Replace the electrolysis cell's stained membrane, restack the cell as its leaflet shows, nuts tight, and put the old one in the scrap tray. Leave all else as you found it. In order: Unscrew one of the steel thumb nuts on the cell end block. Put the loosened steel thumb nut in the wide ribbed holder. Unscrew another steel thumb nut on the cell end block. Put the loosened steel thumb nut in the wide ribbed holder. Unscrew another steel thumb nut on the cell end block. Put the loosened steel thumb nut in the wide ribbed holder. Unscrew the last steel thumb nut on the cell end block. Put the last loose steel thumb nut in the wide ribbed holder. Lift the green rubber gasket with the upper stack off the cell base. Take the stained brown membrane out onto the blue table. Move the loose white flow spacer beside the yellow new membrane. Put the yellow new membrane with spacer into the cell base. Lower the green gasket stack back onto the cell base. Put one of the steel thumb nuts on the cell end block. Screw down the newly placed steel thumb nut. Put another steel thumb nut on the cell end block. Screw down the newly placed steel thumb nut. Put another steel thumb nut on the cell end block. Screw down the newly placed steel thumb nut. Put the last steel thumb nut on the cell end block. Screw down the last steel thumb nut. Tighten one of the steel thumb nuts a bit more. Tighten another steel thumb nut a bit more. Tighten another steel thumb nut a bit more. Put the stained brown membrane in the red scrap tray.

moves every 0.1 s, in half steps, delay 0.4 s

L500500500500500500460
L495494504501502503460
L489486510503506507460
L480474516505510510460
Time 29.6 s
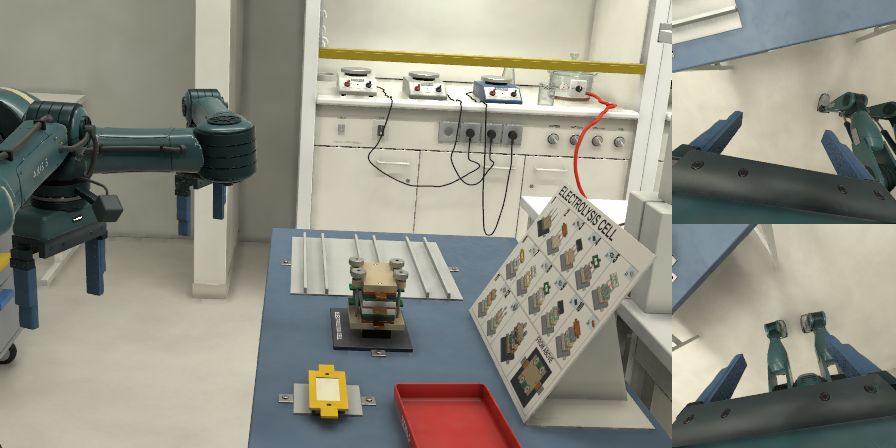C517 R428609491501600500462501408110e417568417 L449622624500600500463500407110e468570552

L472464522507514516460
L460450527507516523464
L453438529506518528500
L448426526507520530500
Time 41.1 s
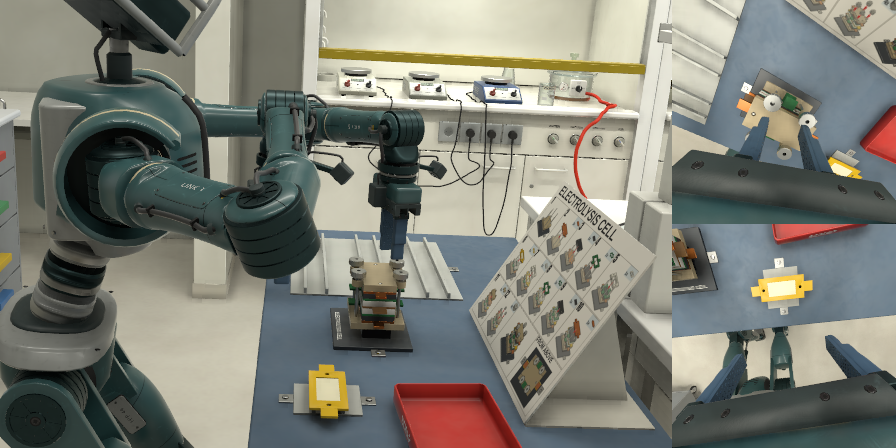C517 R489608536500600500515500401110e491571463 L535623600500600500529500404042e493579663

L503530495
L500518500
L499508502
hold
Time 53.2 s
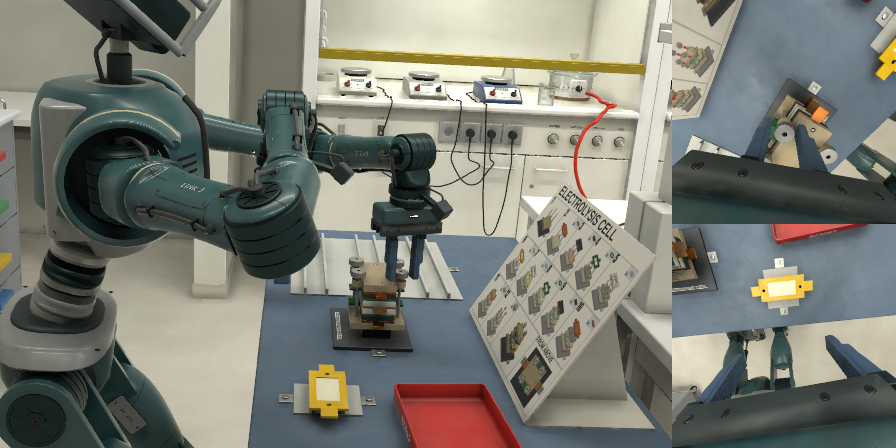C517 R489608536500600500515500401110e491571463 L539630593501600500406501466033e495590652

L500500500500616500500
L500500500500618500500
L501498498500618500500
L500498500500616500500
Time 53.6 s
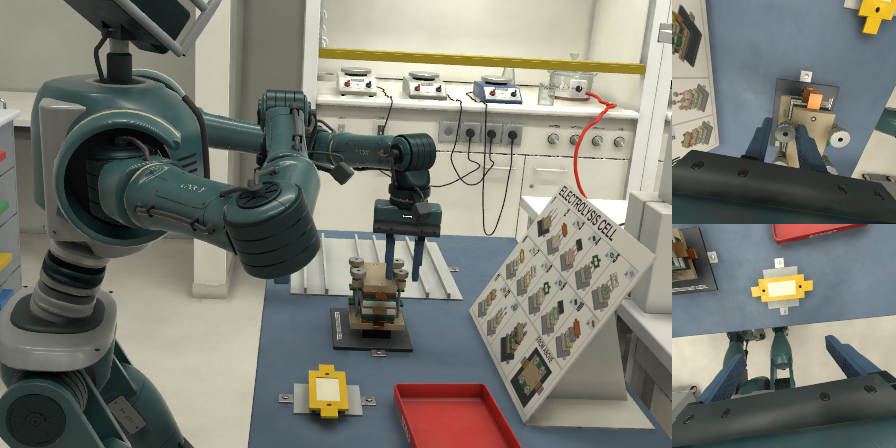C517 R489608536500600500515500401110e490571463 L539631593501600500402501518033e495589653

L498500499500616500500
L500500500500618500500
L502500501499618502500
L500500500499618502500
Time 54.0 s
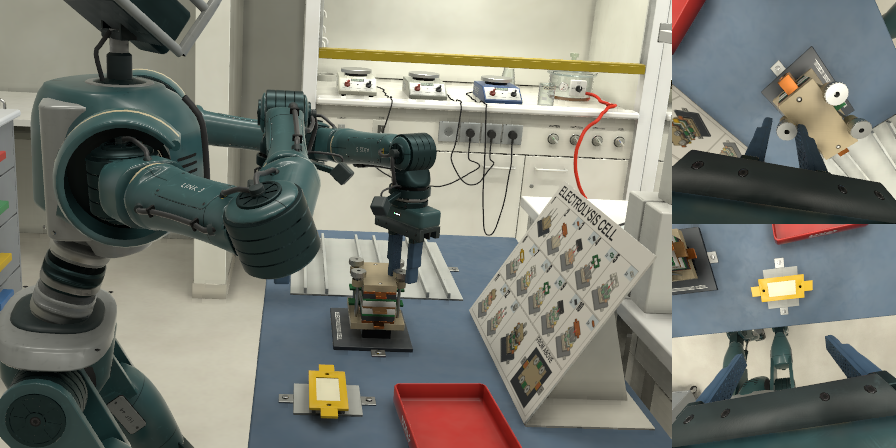C517 R489608536500600500515500401110e490571463 L539630593501600500448501585033e495586653

L500500500498616499500
L500500500498616499500
L500500500500616500500
L500500500500616500500
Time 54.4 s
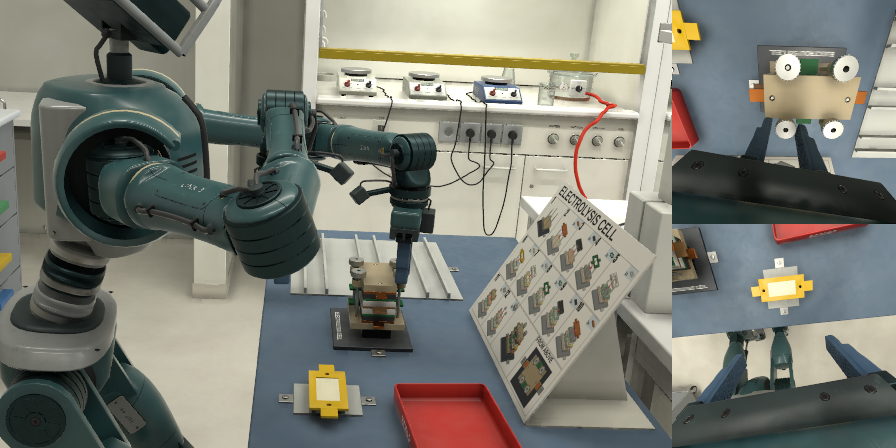C517 R489608536500600500515500401110e490571463 L539630593500600500529500596033e495584653

L500500500500618500500
L500500500499618502500
L500500500499616502500
L500500500500616500500
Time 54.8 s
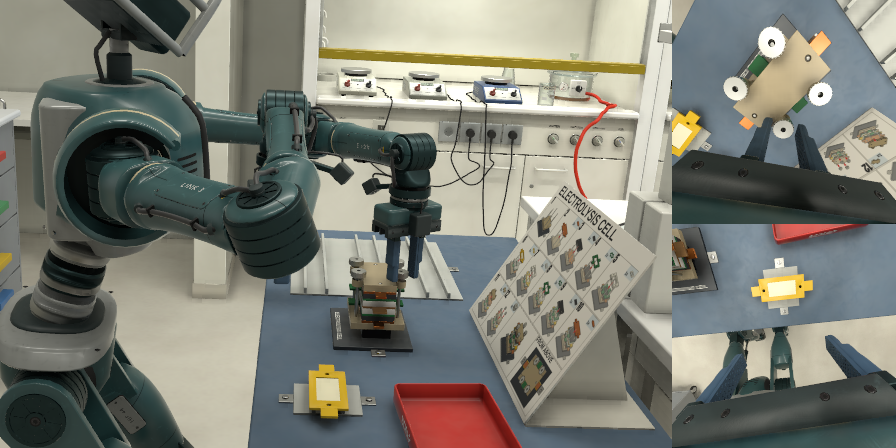C517 R489608536500600500515500401110e490571463 L539631593501600500590499543033e495583654

L502500501498616499500
L502500501498616499500
L500500500500616500500
L500500500500618500500
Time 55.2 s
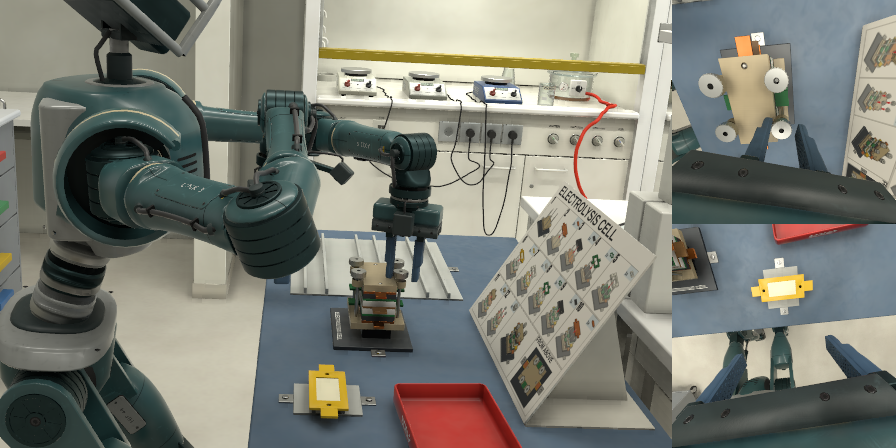C517 R489608536500600500515500401110e490571463 L539631593500600500592500461033e496581654

L500500500500618500500
L500500500500618500500
L500500500500616500500
L500500500500610500500
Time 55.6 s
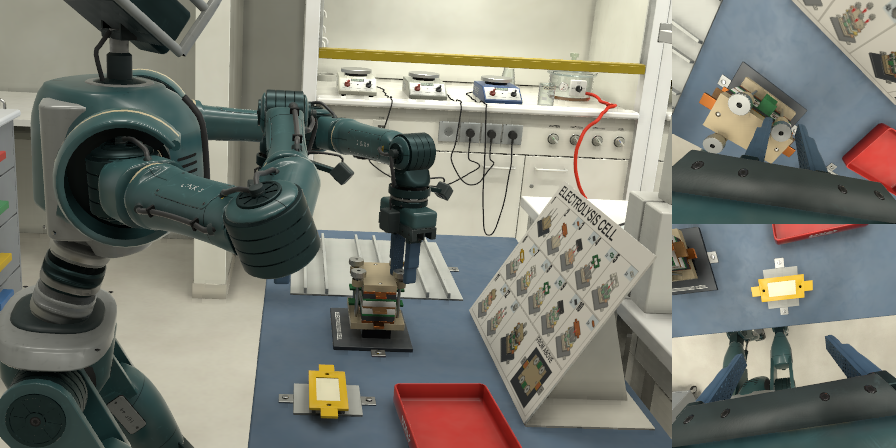C517 R489608536500600500515500401110e490571463 L539631593501600500533499406033e495580654

L500500500500570500500
L500500500500528500500
hold
hold
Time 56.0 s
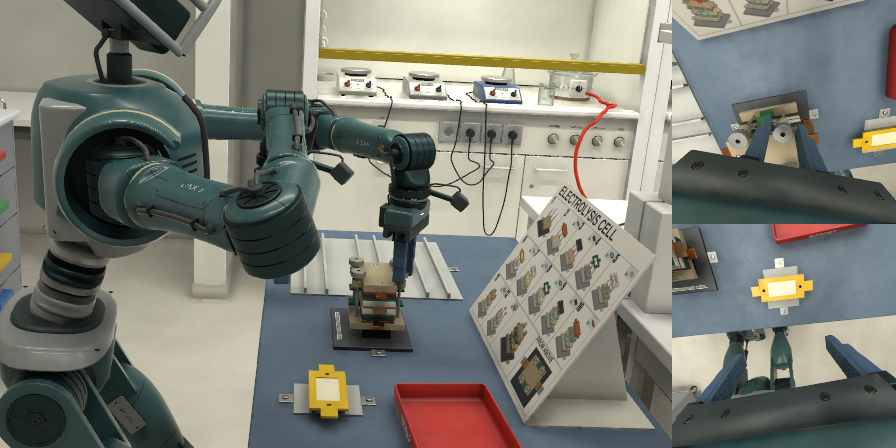C517 R489608536500600500515500401110e490571463 L539631593501600500451500413033e496579655

L500500500500498500467
hold
L500500500500500500500
hold
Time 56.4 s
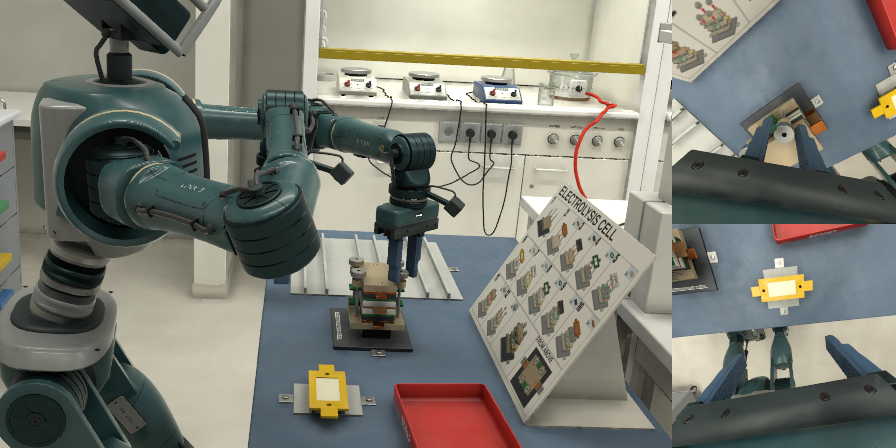C517 R489608536500600500515500401110e490571463 L539631593501600500426501432033e496579655

L502500501500492500500
L502500501500454500500
L502500501500410500500
L502500501500388500500
